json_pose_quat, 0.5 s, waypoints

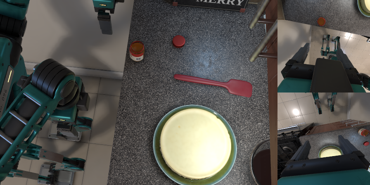R 340 -67 1200, 0 0 -100, 0 100 0, 94. L 381 226 1200, 0 0 -100, 0 -100 0, 94. Camera 521 -269 1926, -4 35 -94, 99 12 0
{"right": {"position": [0.340, -0.067, 1.200], "rotation": [0.000, 0.000, -1.000, 0.000], "gripper": 0.094}, "left": {"position": [0.381, 0.226, 1.200], "rotation": [0.001, 1.000, 0.000, 0.000], "gripper": 0.094}}

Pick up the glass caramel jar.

{"right": {"position": [0.348, -0.054, 1.191], "rotation": [0.002, -0.029, -0.999, -0.020]}}
